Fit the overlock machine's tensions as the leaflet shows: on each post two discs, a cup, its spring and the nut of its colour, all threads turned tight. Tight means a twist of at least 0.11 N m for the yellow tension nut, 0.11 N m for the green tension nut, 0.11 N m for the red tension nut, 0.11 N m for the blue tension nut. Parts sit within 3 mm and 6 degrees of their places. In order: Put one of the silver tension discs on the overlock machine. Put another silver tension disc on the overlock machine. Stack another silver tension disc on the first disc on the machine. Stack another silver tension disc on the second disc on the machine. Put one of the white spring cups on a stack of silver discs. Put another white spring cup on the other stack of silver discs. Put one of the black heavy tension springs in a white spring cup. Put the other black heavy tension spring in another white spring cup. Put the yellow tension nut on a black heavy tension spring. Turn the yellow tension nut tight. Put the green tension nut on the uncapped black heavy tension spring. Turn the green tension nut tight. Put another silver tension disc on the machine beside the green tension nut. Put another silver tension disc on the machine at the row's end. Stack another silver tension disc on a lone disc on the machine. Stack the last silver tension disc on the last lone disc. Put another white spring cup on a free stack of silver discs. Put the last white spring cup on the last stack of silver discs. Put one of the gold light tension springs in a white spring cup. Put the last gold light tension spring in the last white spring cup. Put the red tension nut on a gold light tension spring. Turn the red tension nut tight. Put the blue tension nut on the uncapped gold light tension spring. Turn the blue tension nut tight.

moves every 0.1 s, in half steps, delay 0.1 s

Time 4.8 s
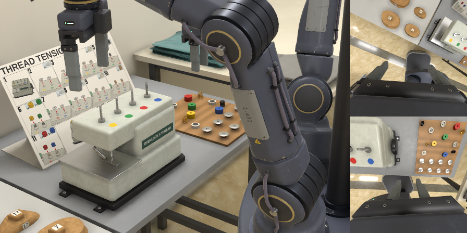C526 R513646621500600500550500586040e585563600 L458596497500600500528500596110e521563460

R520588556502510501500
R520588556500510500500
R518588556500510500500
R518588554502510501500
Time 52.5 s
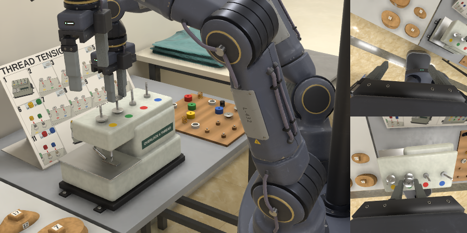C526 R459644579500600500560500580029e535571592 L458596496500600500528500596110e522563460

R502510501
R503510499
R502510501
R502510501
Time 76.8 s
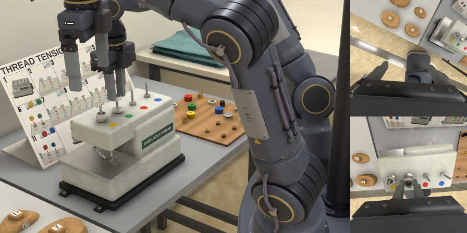C526 R459643579500600500560500580023e535571593 L458596496500600500528500596110e522563460

R502510501
R502510501
R502508501
R502508501
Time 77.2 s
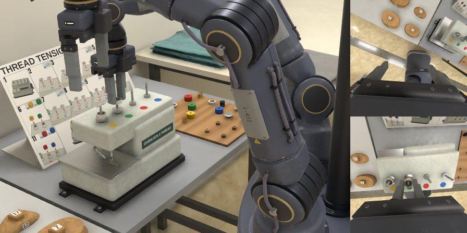C526 R459645579500600500560500580023e534571593 L458596496500600500528500596110e522563460

R503510499
R503510499
R502510501
R502510501
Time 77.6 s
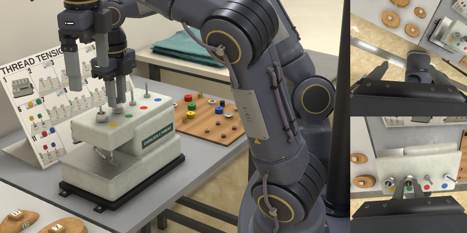C526 R459647579500600500560500580023e534571593 L458596496500600500528500596110e522563460

R502506501500500500511
R502502501
hold
hold
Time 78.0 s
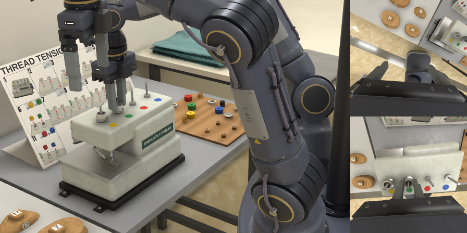C526 R459649580500600500560500580034e534571593 L458596496500600500528500596110e522563460

hold
hold
R503486499
R502470501
R504444508
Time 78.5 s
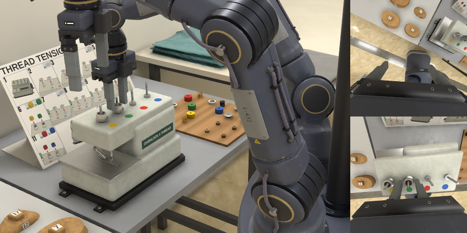C526 R459645580500600500560500580034e534571593 L458596496500600500528500596110e522563460

R507432522500500500492
R513448556
R522478591
R526494614
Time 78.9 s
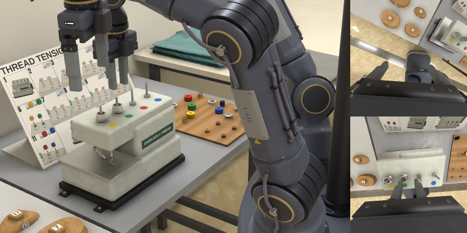C526 R462636593500600500560500580026e539569596 L458596496500600500528500596110e522563460

R526500614
R525504616
R526508614
R525518612
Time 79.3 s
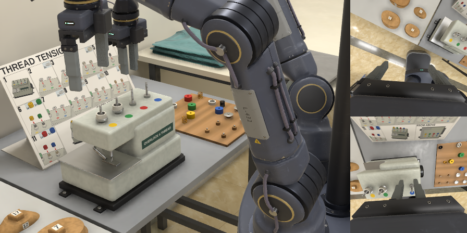C526 R466637614500600500560500580026e543570603 L458596497500600500528500596110e522563460

R524530607
R523544600
R522556596
R520568589
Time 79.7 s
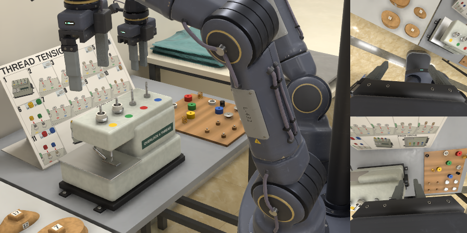C526 R471648639501600500559500580026e543573610 L458596497500600500528500596110e522563460

R518576579
R517586570
R515592563
R513596558
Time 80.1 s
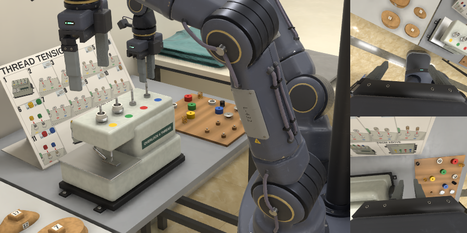C526 R474664652501600500559500580026e539580617 L458596497500600500528500596110e522563460

R512598554
R510594542
R509582529
R506558513
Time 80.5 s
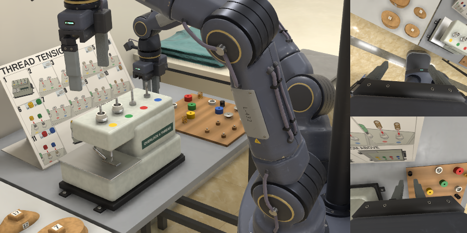C526 R476684661501600500560500580026e534588624 L458596497500600500528500596110e522563460

R503534503
R501514498
R501506498
hold
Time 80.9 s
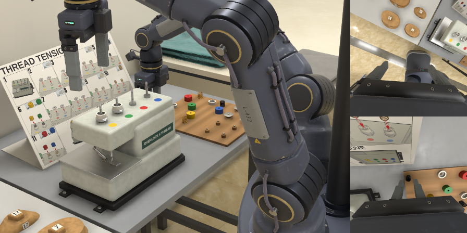C526 R476689662500600500560500580026e533591625 L458596497500600500528500596110e522563460

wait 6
R501498498
hold
hold
R501510496
R501522496
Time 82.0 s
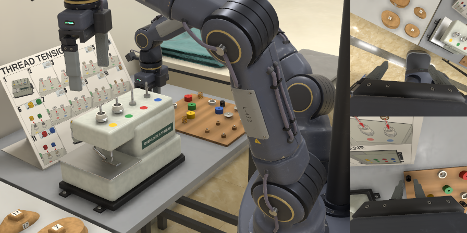C526 R476690661500600500560500580026e533591625 L458595497500600500528500596110e522563460

R503528499
R503526499
R501516498
hold
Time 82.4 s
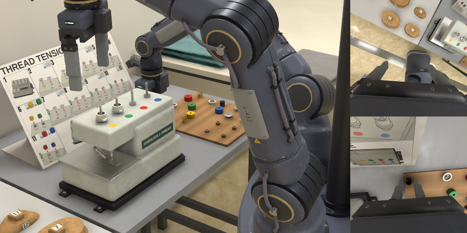C526 R476696661501600500560500580026e531593626 L458596497500600500528500596110e522563460

hold
R503498499500500500482
hold
hold
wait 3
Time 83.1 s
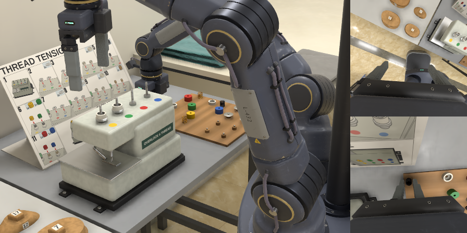C526 R476696661501600500560500580016e531593626 L458595497500600500528500596110e522563460

hold
hold
R500486500
R501470498
R495446492
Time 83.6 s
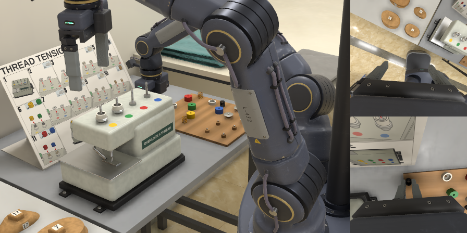C526 R476692661501600500560500580015e532592625 L458596497500600500528500596110e522563460

R488426481
R472416462
R459416444
R450420433
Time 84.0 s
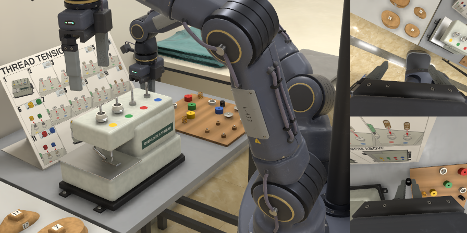C526 R470677654500600500560500580015e533586619 L458595497500600500528500596110e522563460

R450424433500500500500
R447422431
R449424430
R450424428
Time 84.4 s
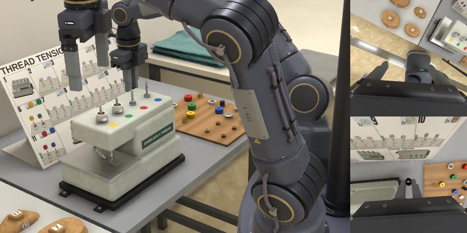C526 R459661640500600500560500580015e530582612 L458596497500600500528500596110e522563460

R452426429
R453428425
R458432418
R466438408
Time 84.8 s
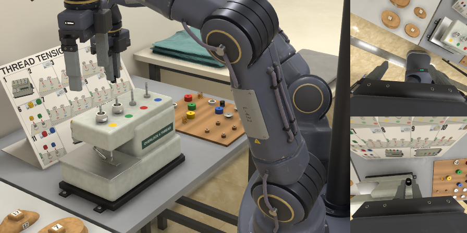C526 R449646624500600500560500580015e525582604 L458596497500600500528500596110e522563460

R474446403
R485454396
R493462393e499488463
R502472390e504484465
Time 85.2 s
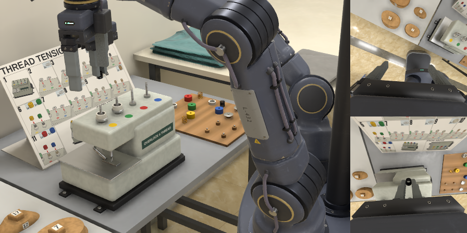C526 R445636600500600500560500580015e523580596 L458596496500600500528500596110e522563460

R510480386e509482463
R519490385
R522496389
R521502403
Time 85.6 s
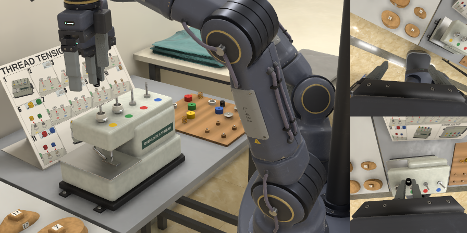C526 R448634580500600501560499580015e526575588 L458596496500600500528500596110e522563460

R519504420
R514510450
R508514477
R504514495
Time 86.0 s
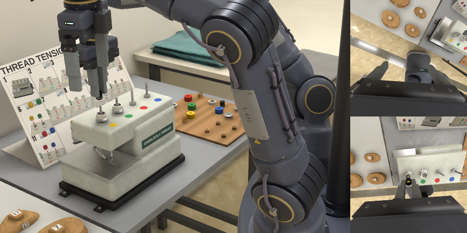C526 R450637568501600500560499580015e527574584 L458596496500600500528500596110e522563460

R503508497
R501502498
hold
hold
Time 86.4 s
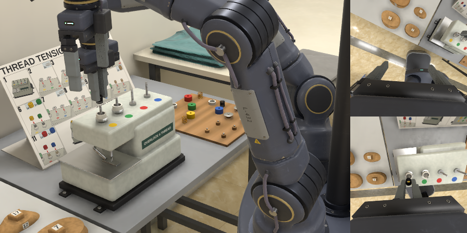C526 R450637567500600500560500580015e526574584 L458596496500600500528500596110e522563460

hold
hold
hold
R503500503
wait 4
R504502500
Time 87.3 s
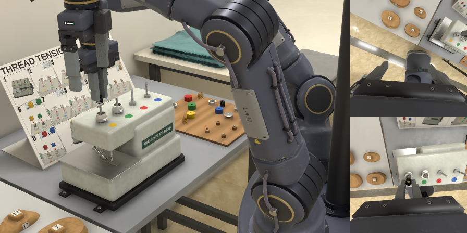C526 R450638568500600500560500580015e527574584 L458596496500600500528500596110e522563460

R504506500
R504508501
R502508501
R502510501
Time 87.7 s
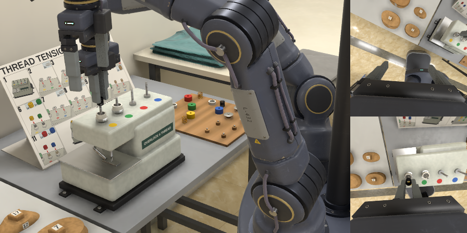C526 R450640568500600500560499580015e527574584 L458596496500600500528500596110e522563460

R502510501
R502510501
R502510501
R502510501
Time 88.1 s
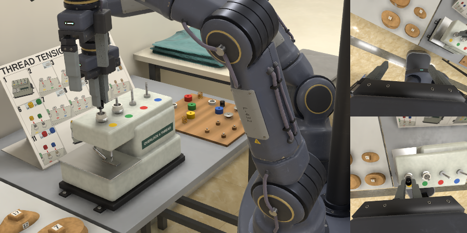C526 R450642568500600500560499580015e526574584 L458596496500600500528500596110e522563460

R502510501
R502510501
R502510501
R503510499
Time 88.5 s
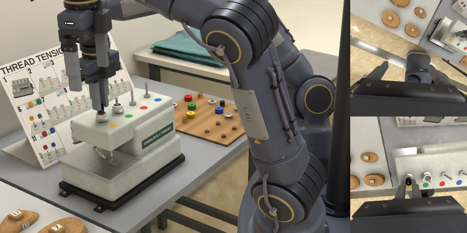C526 R450644568500600500560500580015e526574584 L458596496500600500528500596110e522563460

R503508499
hold
R502500501
R502500501
R502502501
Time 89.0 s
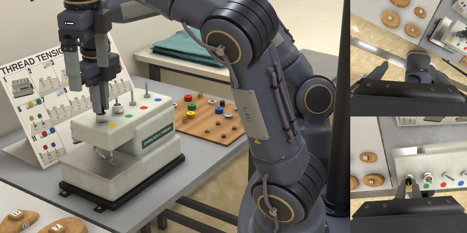C526 R450646568500600500560500580015e526574584 L458596496500600500528500596110e522563460

R502504501
R504504501499500502511
hold
R502500501500500500500
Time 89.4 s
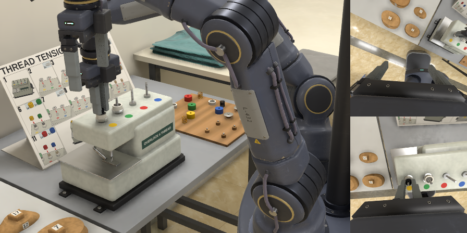C526 R450646568500600500560500580018e526574585 L458596496500600500528500596110e522563460

hold
hold
hold
R504486500
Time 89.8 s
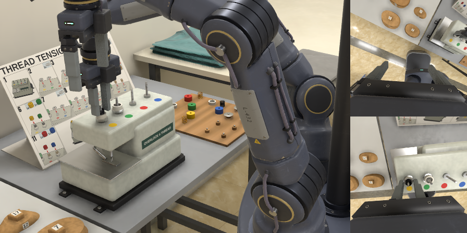C526 R450647568500600500560500580026e526574585 L458596496500600500528500596110e522563460

R506472502
R514452509
R525444524
R550458548
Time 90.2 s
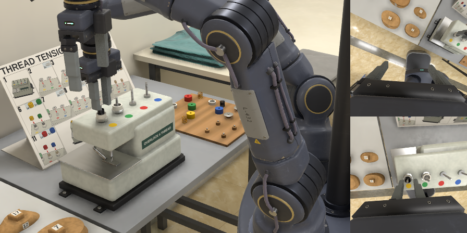C526 R452640569500600500560500580026e529572586 L458596496500600500528500596110e522563460

R572484571
R581498581
R583500582
R582498579
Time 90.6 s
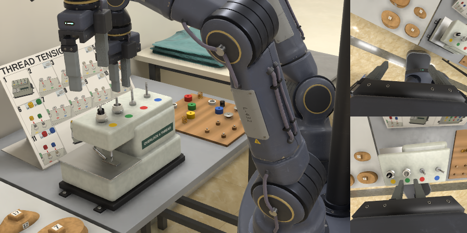C526 R466637583500600500560500580026e545566594 L458596497500600500528500596110e522563460

R582500584
R580506583
R578510584
R573516585
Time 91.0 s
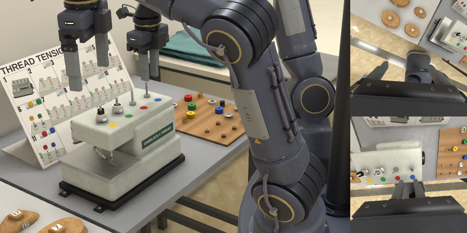C526 R483637601500600500560500580026e562563600 L458596497500600500528500596110e522563460

R569520585
R566526586
R565532588
R562540591
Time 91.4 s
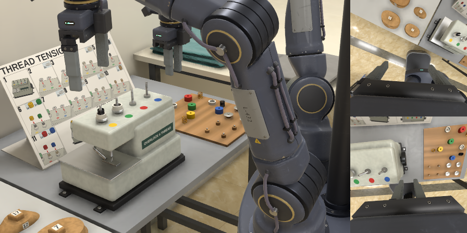C526 R499643621500600500560500580026e572563602 L458596497500600500528500596110e522563460

R557544589
R551548587
R549552586
R546554588
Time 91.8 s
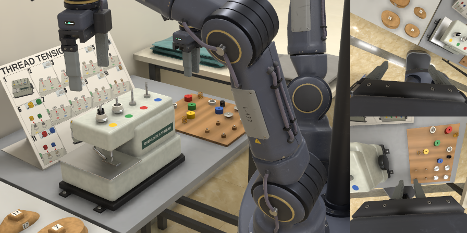C526 R509652638500600499559500580026e572564604 L458596497500600500528500596110e522563460

R545554587
R545556587
R546556588
R545554587
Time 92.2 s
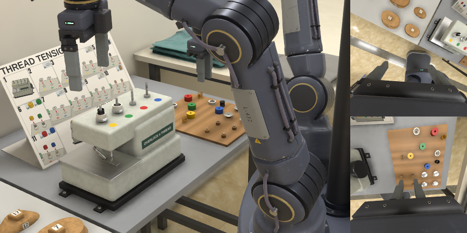C526 R519666658500600499560501580026e565567610 L458596497500600500528500596110e522563460

R545554587
R545556587
R544556582
R535558566
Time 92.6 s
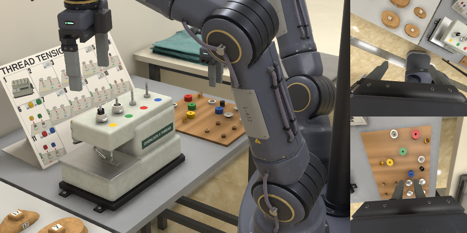C526 R528678677500600499560501580026e558574620 L458596497500600500528500596110e522563460

R526560546
R512548524
R504528506
R501514498
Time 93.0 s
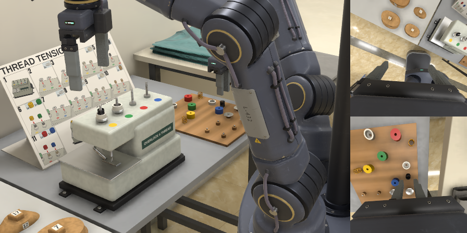C526 R532688683500600499560501580026e555580627 L458595497500600500528500596110e522563460

R501506498
R501502498
hold
hold
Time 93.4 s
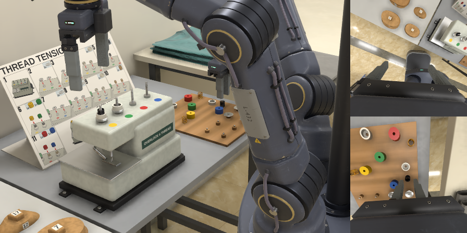C526 R532690683500600500560500580026e555581627 L458595497500600500528500596110e522563460

hold
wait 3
R500496496
hold
hold
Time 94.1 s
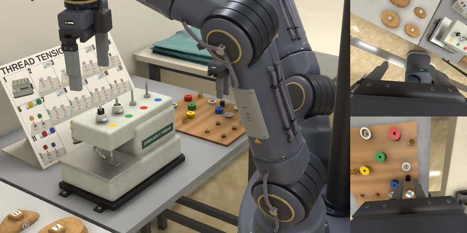C526 R531689683500600500560500580026e555581627 L458595497500600500528500596110e522563460

hold
R499510497
R498522495
R498530495
R499526497
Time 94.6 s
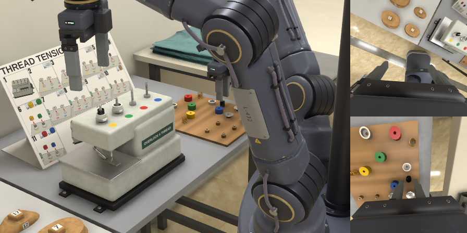C526 R531693682500600500560500580026e554582629 L458596497500600500528500596110e522563460

R501514498
hold
hold
R501498498502500501483
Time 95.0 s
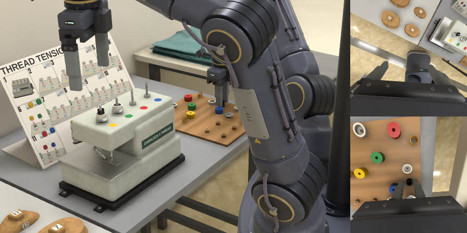C526 R531696682500600500560500580026e553583629 L458595497500600500528500596110e522563460

hold
hold
hold
hold
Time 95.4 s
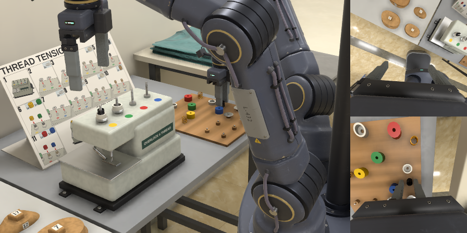C526 R531696682500600500560500580018e553583629 L458595497500600500528500596110e522563460

hold
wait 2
R503488499
R501472498
R496448492
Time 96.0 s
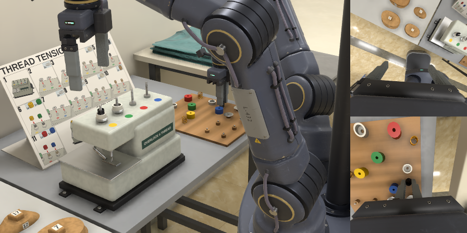C526 R531694682500600500560500580016e554582628 L458596497500600500528500596110e522563460

R488430481
R473422458
R461426439
R452430427
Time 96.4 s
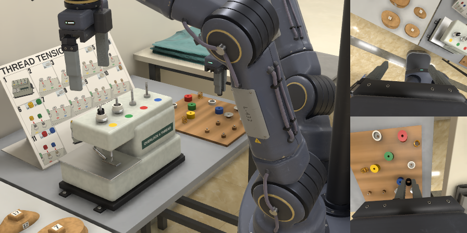C526 R527680677500600501560500580016e558574619 L458595497500600500528500596110e522563460

R451430424498500499500
R451432426
R451434426
R449432424
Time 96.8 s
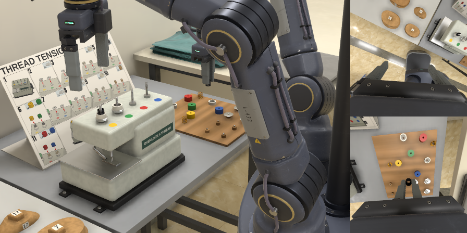C526 R515664659500600500560500580016e563567610 L458596497500600500528500596110e522563460

R451434424
R449434424
R449436426
R447438423
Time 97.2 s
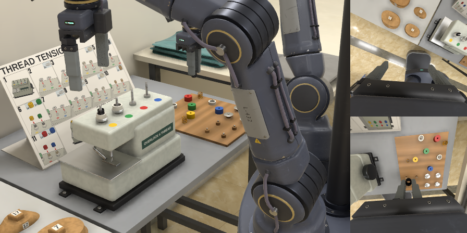C526 R505652646500600500560500580016e567565605 L458596497500600500528500596110e522563460

R445442418
R446452416
R444456415
R441462412
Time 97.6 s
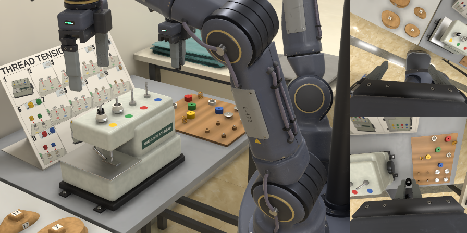C526 R493641629500600500560500580016e564564602 L458596497500600500528500596110e522563460

R441468412
R438476409
R440482409
R440490409
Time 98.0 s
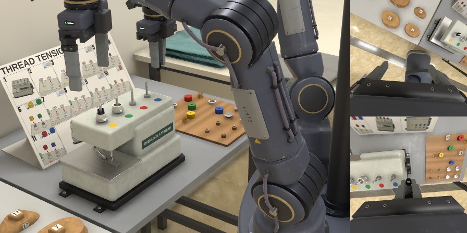C526 R480635610501600500560499580016e556564599 L458596497500600500528500596110e522563460

R440494408
R439496407
R440498409
R447504419
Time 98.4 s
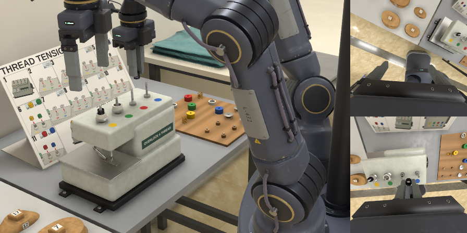C526 R466634589501600500560499580016e543567593 L458596496500600500528500596110e522563460

R457508433
R474512461
R487514482
R498512495
